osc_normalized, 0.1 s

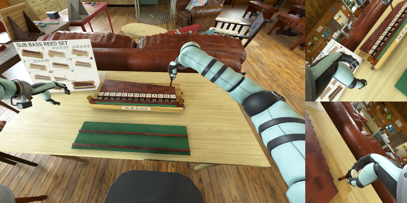R 655 -77 933, 1 -1 -100, 96 30 1, 24, tips 13 20 104, 20 56 105, 6 57 106. L 432 422 973, 10 -3 -99, -98 20 -10, 45, tips 13 -11 104, 20 -68 105, 6 -68 105. Base. Camera 157 6 1329, 61 4 -79, 6 -100 -1

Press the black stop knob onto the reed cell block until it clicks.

[-0.006, 0.006, -0.006, 0.000, 0.000, 0.000, 0.77, 0.000, 0.000, 0.000, 0.000, 0.000, 0.000, 0.000, 0.000, 0.000, 0.000, 0.000, 0.000, 0.000, 0.000, 0.000, -0.11, 0.000, 0.000, 0.000, 0.000, 0.000, 0.000, 0.000, 0.000, 0.000, 0.000, 0.000, 0.000]
